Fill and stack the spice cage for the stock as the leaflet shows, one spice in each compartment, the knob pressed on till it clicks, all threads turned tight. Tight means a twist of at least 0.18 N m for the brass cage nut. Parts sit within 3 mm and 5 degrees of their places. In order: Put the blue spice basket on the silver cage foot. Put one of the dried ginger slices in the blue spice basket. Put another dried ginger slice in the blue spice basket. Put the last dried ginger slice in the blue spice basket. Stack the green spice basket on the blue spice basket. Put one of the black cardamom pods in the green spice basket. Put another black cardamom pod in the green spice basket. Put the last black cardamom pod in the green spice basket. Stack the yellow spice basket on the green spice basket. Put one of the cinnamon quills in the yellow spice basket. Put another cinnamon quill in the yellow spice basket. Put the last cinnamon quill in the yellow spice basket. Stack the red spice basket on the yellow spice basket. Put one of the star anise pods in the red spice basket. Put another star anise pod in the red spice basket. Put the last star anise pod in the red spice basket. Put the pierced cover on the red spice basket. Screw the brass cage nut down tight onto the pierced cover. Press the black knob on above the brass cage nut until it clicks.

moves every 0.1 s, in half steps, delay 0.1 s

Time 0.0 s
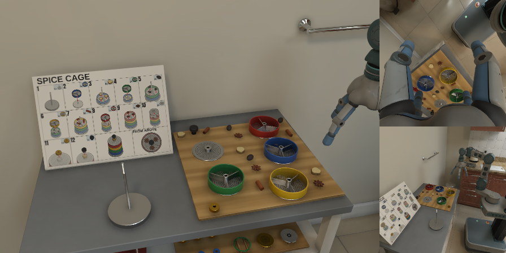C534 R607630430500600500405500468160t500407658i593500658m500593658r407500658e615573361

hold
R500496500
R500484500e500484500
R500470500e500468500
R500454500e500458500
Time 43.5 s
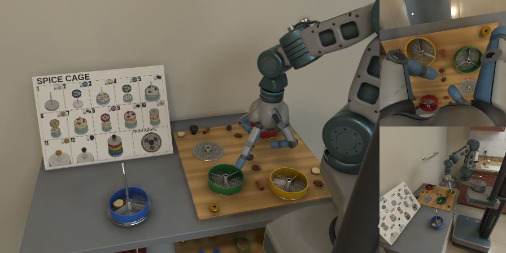C534 R553652444499600500423499564037t500472627i624500639m500528628r376500638e595545403

R601534525500478500500e549500516
R601538525500478500500e545502517
R599542525500478500500e539506522
R597544524500478500500e537510523
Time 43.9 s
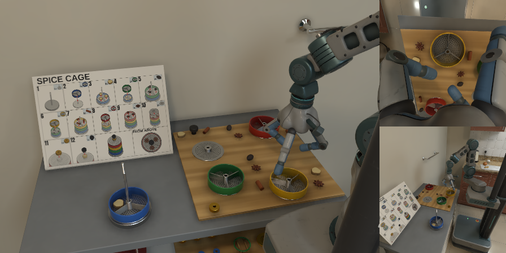C534 R575660450500600500413500549037t500472627i624500639m500528628r376500638e605545407

R592548522500476500500e532516525
R580552520500476500500e528522528
R556550515503478499500
R535544508503484499500
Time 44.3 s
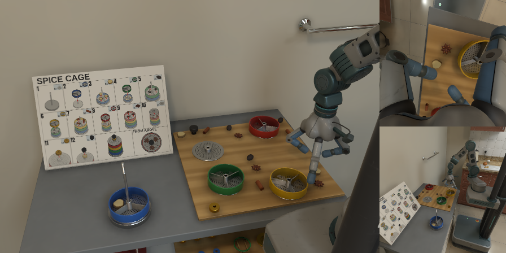C534 R594672454500600500405500531037t500472627i624500639m500528628r376500638e613549415

R516526503501492498500
R504508501500498500500
hold
hold
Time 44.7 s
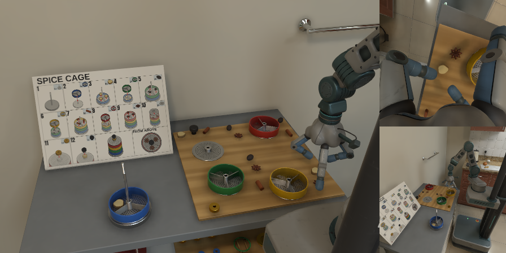C534 R596675455500600500404500527037t500472627i624500639m500528628r376500638e612551417

hold
hold
R500516500500504500500
R500532500500510500500
R500540500
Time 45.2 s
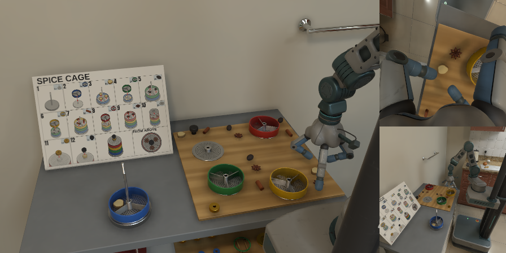C534 R596677455500600500405500530037t500472627i624500639m500528628r376500638e611552420

R500538500500504500500
R500532500
R500526500
R500514500
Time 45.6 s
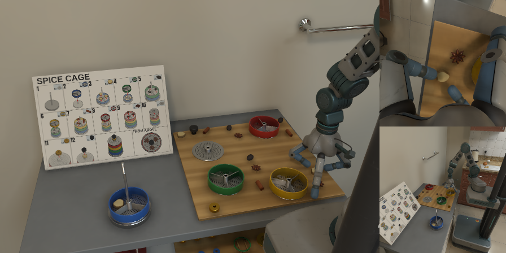C534 R596684455500600499405500533037t500472627i624500639m500528628r376500638e609555425

R500504500
hold
hold
Rt500505500m500495500
hold
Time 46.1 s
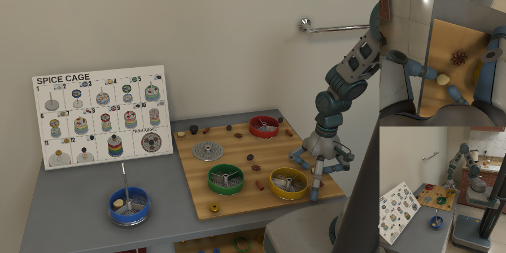C534 R596686455500600499405500532036t500472627i624500638m500528628r376500638e608556427

Rt500505500m500495500
Rt500505500m500495500
Rt500505500m500495500
Rt500505500m500495500
